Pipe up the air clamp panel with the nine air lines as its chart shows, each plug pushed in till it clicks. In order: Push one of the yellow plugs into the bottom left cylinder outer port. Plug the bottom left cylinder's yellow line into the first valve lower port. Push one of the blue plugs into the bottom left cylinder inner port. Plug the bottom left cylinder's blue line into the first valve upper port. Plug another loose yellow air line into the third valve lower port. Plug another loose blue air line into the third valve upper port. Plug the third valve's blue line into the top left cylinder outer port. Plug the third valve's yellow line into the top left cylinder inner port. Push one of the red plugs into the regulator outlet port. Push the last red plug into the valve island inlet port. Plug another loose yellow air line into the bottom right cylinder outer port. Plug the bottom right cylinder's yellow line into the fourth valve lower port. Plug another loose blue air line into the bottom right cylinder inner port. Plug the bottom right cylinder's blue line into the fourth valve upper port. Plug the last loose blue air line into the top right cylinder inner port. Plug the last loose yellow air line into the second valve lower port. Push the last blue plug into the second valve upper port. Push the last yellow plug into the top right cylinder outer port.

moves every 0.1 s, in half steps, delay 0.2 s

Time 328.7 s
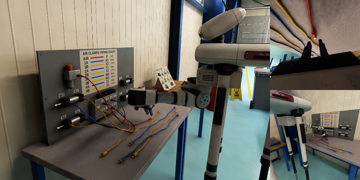C514 R529634591531587539422500563025e503566480

R500536502
R500532500
R500522500
R500514500
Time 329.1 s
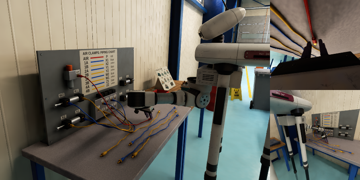C514 R529642591531587539422500563025e502571481

R500508500
hold
hold
R500500500
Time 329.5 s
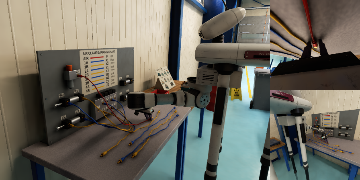C514 R529643592531587539422500563025e502572482

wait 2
R504500500
R506500502
R506500504498502498500e498496510
R506500504e498496510
R504500502500500500500e498496504
hold
